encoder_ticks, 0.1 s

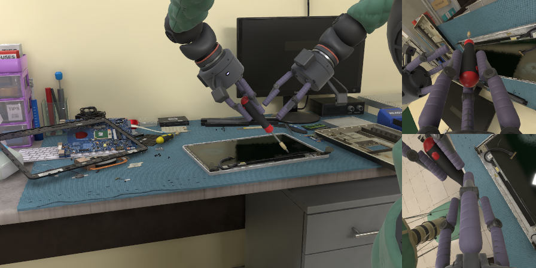R joints -3 52 17 60 32 54 -107, 659 35 155, 0 71 -71, 100 0 0, 44. L joints 6 31 60 24 21 68 -15, 650 96 160, 3 -64 -77, 2 77 -64, 25. Torso joints 204. Camera -185 429 364, 93 -24 -28, -25 -97 -2
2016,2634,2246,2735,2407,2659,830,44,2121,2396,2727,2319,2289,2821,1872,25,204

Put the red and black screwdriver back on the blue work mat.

2002,2661,2254,2722,2418,2635,827,44,2121,2395,2727,2319,2289,2822,1872,0,204
